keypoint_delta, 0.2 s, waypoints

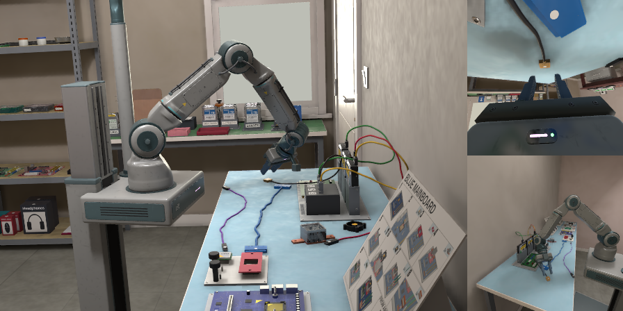R 103 525 2105, -43 68 59, -81 0 -58, 39. Base. Camera 571, -1 22 98, 100 5 0

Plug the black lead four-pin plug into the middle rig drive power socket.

R500502499500500500500500501 B500500500
